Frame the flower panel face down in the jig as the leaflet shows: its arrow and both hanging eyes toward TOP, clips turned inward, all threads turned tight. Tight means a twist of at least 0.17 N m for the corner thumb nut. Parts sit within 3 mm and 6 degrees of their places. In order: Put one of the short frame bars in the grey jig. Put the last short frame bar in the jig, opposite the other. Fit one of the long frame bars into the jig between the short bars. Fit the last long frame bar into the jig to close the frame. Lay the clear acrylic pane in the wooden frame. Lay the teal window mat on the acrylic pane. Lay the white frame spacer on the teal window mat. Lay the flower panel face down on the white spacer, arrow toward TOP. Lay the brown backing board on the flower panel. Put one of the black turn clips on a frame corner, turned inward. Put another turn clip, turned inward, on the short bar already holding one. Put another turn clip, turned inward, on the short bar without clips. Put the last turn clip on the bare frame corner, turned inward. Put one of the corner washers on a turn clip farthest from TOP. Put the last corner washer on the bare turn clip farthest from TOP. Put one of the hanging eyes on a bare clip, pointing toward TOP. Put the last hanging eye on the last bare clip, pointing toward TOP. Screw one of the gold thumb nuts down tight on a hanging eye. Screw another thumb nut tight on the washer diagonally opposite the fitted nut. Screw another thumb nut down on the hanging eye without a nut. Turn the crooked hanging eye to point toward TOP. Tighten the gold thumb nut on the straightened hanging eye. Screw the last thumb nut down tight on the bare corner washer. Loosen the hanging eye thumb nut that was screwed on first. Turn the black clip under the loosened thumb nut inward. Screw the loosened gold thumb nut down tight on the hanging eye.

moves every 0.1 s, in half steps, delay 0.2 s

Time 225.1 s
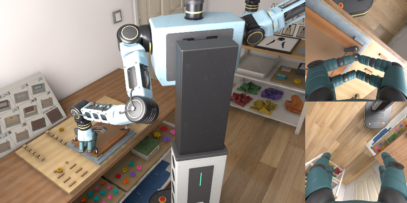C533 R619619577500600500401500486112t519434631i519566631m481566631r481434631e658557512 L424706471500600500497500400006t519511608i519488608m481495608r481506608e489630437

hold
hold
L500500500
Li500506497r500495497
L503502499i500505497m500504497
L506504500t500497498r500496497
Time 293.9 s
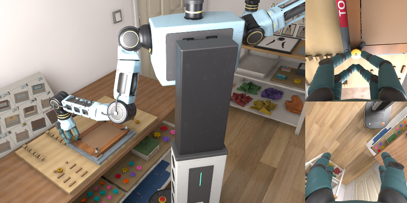C533 R619619577500600500401500486112t519434631i519566631m481566631r481434631e658557512 L396706491500600499572499430017t519516630i519483630m481495631r481504631e467648463

L492498510503584499500
L494498511500584500500
L496498513500584500500
L497498514500584500500
L500498513501584498500
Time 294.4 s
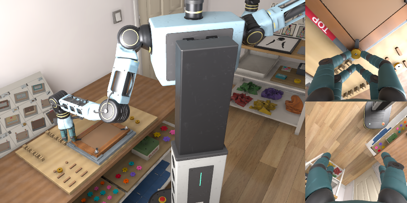C533 R619619577500600500401500486112t519434631i519566631m481566631r481434631e658557512 L395706494500600499510499401017t519516630i519483630m481495631r481504631e460642455

L500498513503584499500
L503498511502584501500
L504498512502578501500
L506498508500570500500
L506498508500564500500
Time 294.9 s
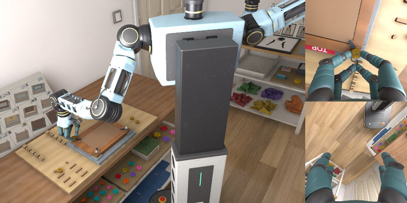C533 R619619577500600500401500486112t519434631i519566631m481566631r481434631e658557512 L395706497500600500449500414017t519516630i519483630m481495631r481504631e454636450

L506498506500562500500
L507498504500554500500
L505498504500540500500
L504498501500528500500t499484493i501527486
L501500498500498500500i501527486
